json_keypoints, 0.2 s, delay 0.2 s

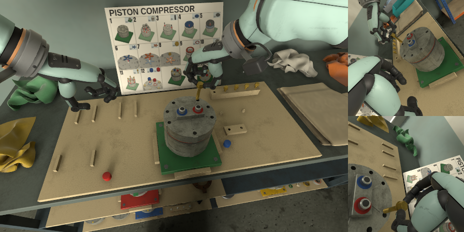R 503 -68 207, 0 0 -100, 52 85 0, 5, tips 15 25 91, 15 48 92, 6 37 53. L 426 145 223, 0 0 -100, -44 90 0, 15, tips 14 -20 91, 14 -58 91, 5 -37 62. Base. Head -1 37. Camera 206 -1 460, 63 -1 -78, -2 -100 0
{"right": {"points": [502.5, -68.5, 326.9, 496.0, -78.9, 206.8, 509.3, -57.3, 206.9], "thumb": [14.9, 24.9, 91.0], "index": [15.5, 48.5, 91.8], "middle": [5.7, 37.5, 53.4]}, "left": {"points": [426.3, 144.7, 343.1, 418.4, 160.1, 223.1, 433.8, 129.0, 223.1], "thumb": [14.2, -20.1, 90.7], "index": [14.1, -58.0, 91.5], "middle": [5.2, -36.6, 62.0]}, "base": [0.0, 0.0, 0.000], "head": [-0.017, 0.646]}

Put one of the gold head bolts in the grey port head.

{"right": {"points": [495.2, -64.0, 321.3, 500.9, -78.8, 202.0, 511.3, -61.8, 202.0], "thumb": [15.5, 32.1, 87.7], "index": [16.2, 42.1, 87.6]}, "left": {"points": [426.4, 144.5, 343.1, 418.5, 160.0, 223.1, 433.9, 128.8, 223.1], "thumb": [14.3, -20.1, 90.7], "index": [14.0, -57.6, 91.4], "middle": [5.2, -36.6, 61.7]}, "base": [0.0, -0.1, 0.000]}
